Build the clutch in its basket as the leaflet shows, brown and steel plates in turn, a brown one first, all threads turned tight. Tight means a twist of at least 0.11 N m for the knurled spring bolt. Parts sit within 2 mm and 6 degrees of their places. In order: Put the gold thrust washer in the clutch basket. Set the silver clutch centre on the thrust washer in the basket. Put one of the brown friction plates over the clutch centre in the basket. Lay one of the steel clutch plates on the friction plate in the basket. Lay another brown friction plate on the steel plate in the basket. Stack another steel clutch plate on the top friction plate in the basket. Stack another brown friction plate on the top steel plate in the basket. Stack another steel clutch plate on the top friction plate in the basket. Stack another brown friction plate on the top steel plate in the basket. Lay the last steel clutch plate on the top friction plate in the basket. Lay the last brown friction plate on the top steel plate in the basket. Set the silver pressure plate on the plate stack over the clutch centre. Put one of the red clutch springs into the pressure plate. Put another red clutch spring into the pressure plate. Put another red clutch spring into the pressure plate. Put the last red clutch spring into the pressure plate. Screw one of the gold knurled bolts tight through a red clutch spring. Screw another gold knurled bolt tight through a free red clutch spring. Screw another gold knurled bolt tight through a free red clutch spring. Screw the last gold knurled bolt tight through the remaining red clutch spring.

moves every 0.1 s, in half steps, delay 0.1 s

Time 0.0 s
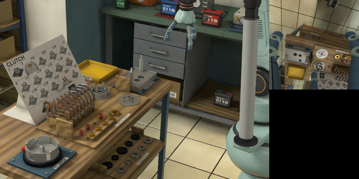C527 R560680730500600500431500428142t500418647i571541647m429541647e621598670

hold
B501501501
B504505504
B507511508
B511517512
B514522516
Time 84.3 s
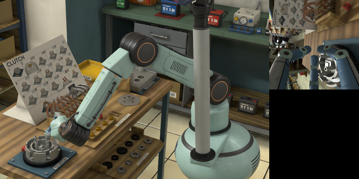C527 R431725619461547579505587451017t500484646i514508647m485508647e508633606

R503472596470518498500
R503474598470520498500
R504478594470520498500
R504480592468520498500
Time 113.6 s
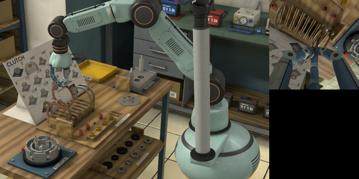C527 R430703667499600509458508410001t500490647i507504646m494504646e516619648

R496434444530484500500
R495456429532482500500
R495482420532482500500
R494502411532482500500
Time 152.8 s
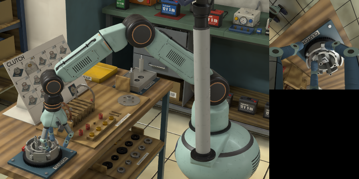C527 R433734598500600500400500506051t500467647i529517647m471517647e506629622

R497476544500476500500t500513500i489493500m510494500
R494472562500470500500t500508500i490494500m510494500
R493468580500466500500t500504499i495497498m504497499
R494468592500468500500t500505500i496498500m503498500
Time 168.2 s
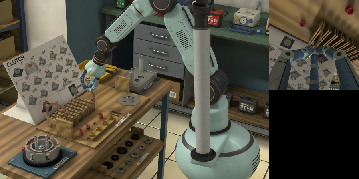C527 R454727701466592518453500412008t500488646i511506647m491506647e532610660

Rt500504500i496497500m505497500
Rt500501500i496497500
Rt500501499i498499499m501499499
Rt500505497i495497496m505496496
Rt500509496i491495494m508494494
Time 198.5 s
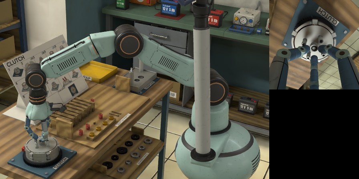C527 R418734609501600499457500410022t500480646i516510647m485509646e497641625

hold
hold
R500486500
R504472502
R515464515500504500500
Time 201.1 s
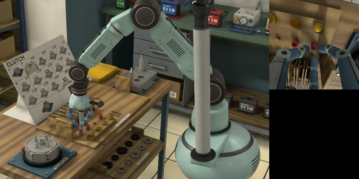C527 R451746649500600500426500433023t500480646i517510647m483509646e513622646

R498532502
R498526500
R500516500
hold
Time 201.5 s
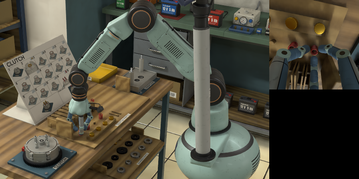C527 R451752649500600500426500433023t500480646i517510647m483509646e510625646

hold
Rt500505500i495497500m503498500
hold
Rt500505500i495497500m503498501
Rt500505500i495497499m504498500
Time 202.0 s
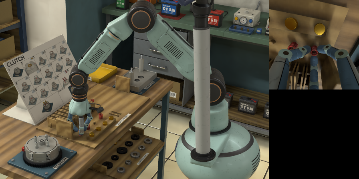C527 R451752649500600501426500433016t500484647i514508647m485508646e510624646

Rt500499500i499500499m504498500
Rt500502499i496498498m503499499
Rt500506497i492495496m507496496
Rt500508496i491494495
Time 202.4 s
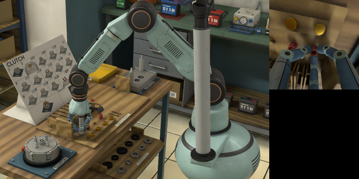C527 R451752649500600501426500433014t500485647i513508647m487507647e510624646

Rt500507497m507496496
Ri492495496
hold
hold
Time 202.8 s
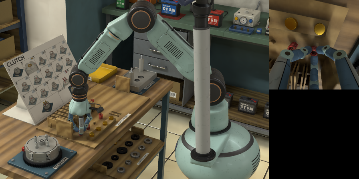C527 R451752649500600501426500433013t500485647i512507647m487507646e510624646

R500486500
R500468498
R505446486500502500500
R510430473500504500500
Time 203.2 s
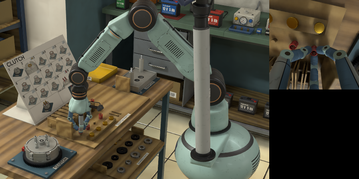C527 R451747649500600500426500433013t500485647i512507647m487507646e514621645

R511418459500506500500
R505416452500508500500t500508497i492493496m507495496
R490422441498508498500t500509496i491492495m508494495
R473432430498508498500i490492494m509493494
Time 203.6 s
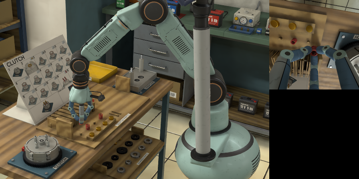C527 R452729639499600501423500437012t500485647i512507647m488507646e522613640

R457448423500508500500
R447462422500508500500m508494495
R439476424498510500500
R431486425498510500500
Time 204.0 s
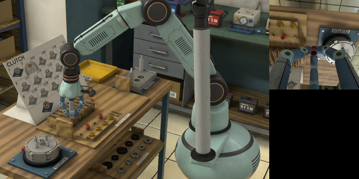C527 R442719623500600501419500442012t500485647i512507647m488507646e518617633

R427496429500510500500
R422504433500512500500
R422512443498514502500
R425518453498514502500
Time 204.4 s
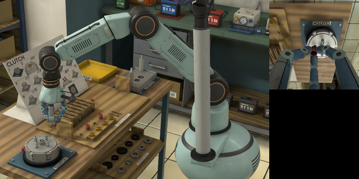C527 R426718608501600501414501449012t500485647i512507647m488507646e505631625

R442522472500516502500
R463524487500516502500
R482524497
R494522500i492493495m506494497
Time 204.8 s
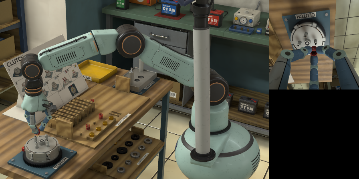C527 R415723602501600500409501459012t500485647i512507647m488507646e497642622

R498514500t500507496i494494496m504496498
hold
Rt500508496
R500500502
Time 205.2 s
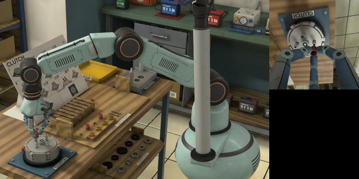C527 R415726602500600500409500459013t500485646i512507647m487507646e497642622

hold
R500500500500502500500
hold
hold
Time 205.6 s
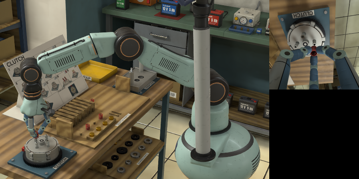C527 R415726602500600500408500460013t500485646i512507647m487507646e497642622

R500506498
R500514496
R502518496
R502518496502498500500
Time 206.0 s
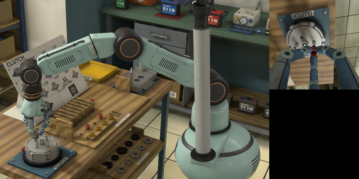C527 R415728602500600500408500460013t500485646i512507647m487507646e497643622

R500516500
R496512502500500500500
R496506504
R498504502
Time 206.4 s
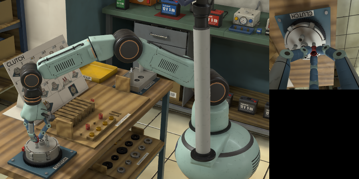C527 R415731602500600501409500459013t500485646i512507647m487507646e496644621

R500504500
R500506498
hold
hold
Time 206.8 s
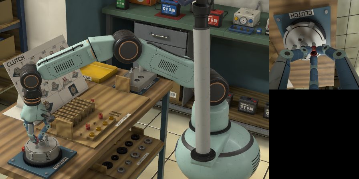C527 R414732602500600501409500459013t500485646i512507647m487507646e496645621

R502500500
hold
R500500500
R500502500
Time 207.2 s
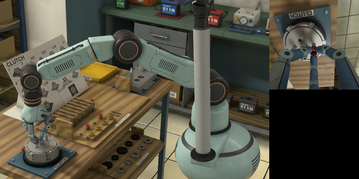C527 R415732602500600501409500459013t500485646i512507647m487507646e496645621

R500510500
R500518500t500509496i495494497
R500522500
R500520500t500507497i496495498m503497498
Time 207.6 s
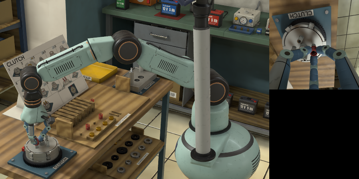C527 R415734602500600501409500459013t500485646i512507647m487507646e495646621

R500512500t500502499i498498499m501499499
R500504500t500499500i501500500m499500500
Rt500496500i503502500m497501500
Rt500496500m497502500
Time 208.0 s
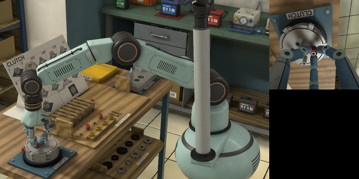C527 R415737602500600501409500459015t500484647i513507647m486507646e495646621

hold
Rt500499500i503502500
hold
hold
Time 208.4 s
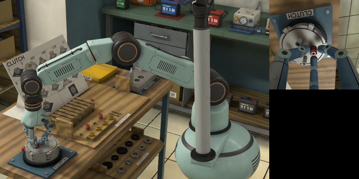C527 R415737602500600501409500459022t500481647i516509647m483509646e495646621

hold
hold
hold
R502486502
R506472506m500501500
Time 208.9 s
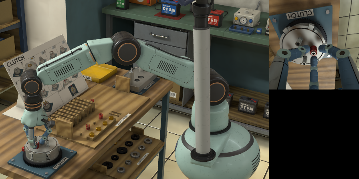C527 R415736602500600501409500459023t500481647i517510647m483509646e495646621

R520466525
R535470548
R549474570
R558478584
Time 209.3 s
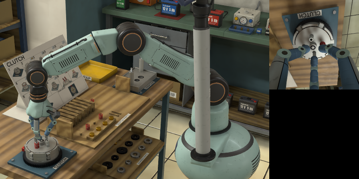C527 R422729611500600501409500459023t500481647i518510647m483510646e502634627

R564484589
R564490589
R564494591
R564500589500500498500
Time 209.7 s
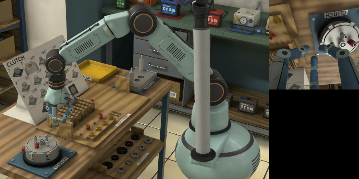C527 R436727631499600500409499460023t500481647i518510647m483510646e512622637

R564506589
R564512589
R560522584
R557536580
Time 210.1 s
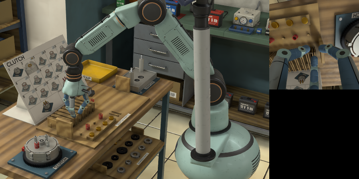C527 R449729650499600500409500460023t500481647i518510647m483510646e520615645

R546556563
R533570546
R516560525
R505544510500500500500
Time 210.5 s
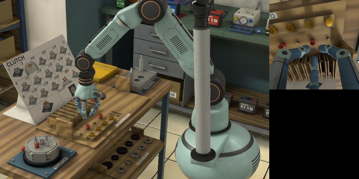C527 R457742660500600500409500460023t500481647i518510647m483510646e518618650

R502522500
R500508500
R500502500
hold
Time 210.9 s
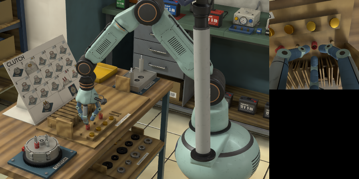C527 R457745661500600500409500460023t500481647i518510647m483510646e517619651

hold
hold
R500512498
R500524498
R500530498
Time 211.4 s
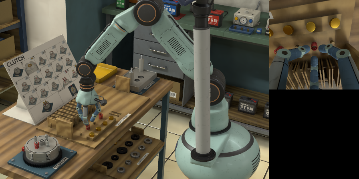C527 R457748660500600500409500460023t500481647i518510647m483510646e515620651

R500528500
R500516500
hold
R500500500
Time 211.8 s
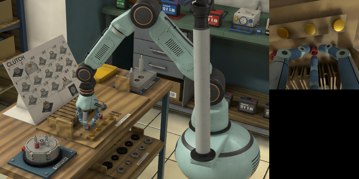C527 R457752660500600500409500460023t500481647i518510647m483510646e513622651

Rt500505500i495497499m504497500
hold
Rt500505500i495497500m504497500
Rt500505500i496498500m504498500
Rt500502499i498499499m503499499
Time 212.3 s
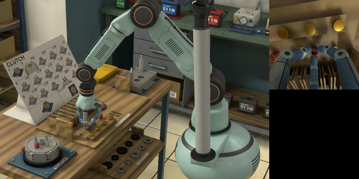C527 R457752660500600500409500460014t500486647i514508647m486508647e513622651

Rt500505497i494496496m507496496
Rt500508495i489494493m511494493
hold
Ri489494494
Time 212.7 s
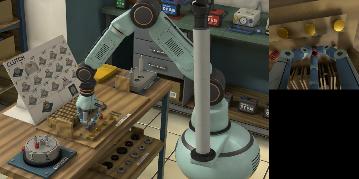C527 R457752660500600500409500460012t500487646i513507646m488507646e513622651

hold
hold
R500486500
R498470498
R489450487
